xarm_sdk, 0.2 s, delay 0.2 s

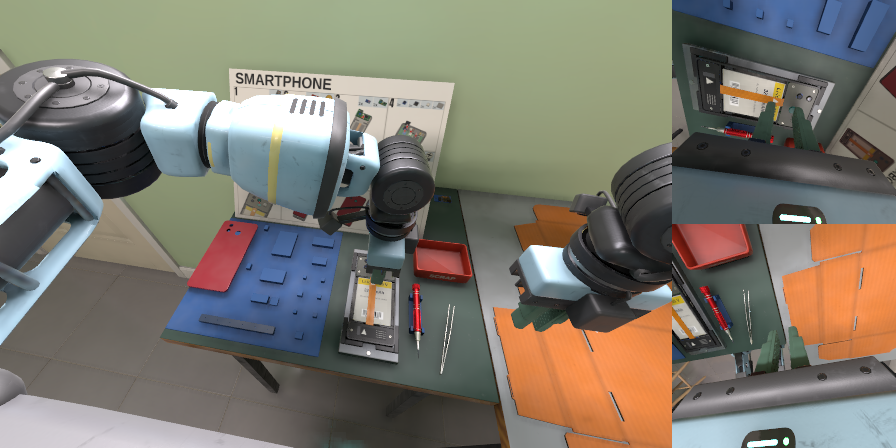R 392 -221 103, -2 0 -100, 0 -100 0, 15. L 476 -24 42, 0 0 -100, 100 0 0, 25. Base. Head 9 49. Camera 222 12 443, 65 10 -75, 15 -99 0
right.set_servo_cartesian([392.5, -220.9, 102.5, 179.8, 1.1, 0.1])
right.set_gripper_position(113)
left.set_servo_cartesian([476.1, -24.0, 42.2, 180.0, 0.0, 89.7])
left.set_gripper_position(194)
base.move(0.0, 0.0, 0.0)
head.move(8.7, 48.6)

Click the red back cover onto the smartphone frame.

right.set_servo_cartesian([392.5, -220.8, 102.5, 179.8, 1.1, 0.1])
left.set_servo_cartesian([478.8, 29.3, 46.2, 180.1, 0.0, 105.4])
left.set_gripper_position(670)
base.move(-0.1, 0.0, 0.0)
